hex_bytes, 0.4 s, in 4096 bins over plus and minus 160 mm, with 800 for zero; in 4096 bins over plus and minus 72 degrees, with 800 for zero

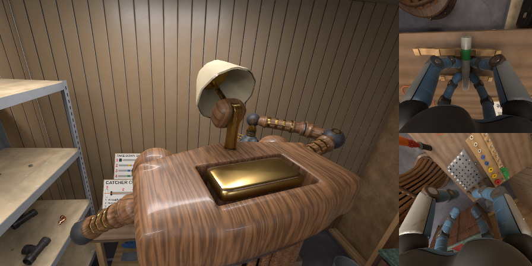R 345 631 1071, 0 100 0, 98 0 17, 49, tips 0 -34 179, 35 0 179, 0 34 179, -35 0 179. L -265 1096 949, 0 100 0, -66 0 -75, 34, tips 0 28 178, 25 0 177, 1 -25 177, -26 1 177. Base. Camera 1127, 2 39 92, 100 -5 0

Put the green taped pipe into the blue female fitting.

800800800800800800BF7800800800800800800800800800800800800800800800800800800C818008338238657FD8307F978C82F788802835800800800
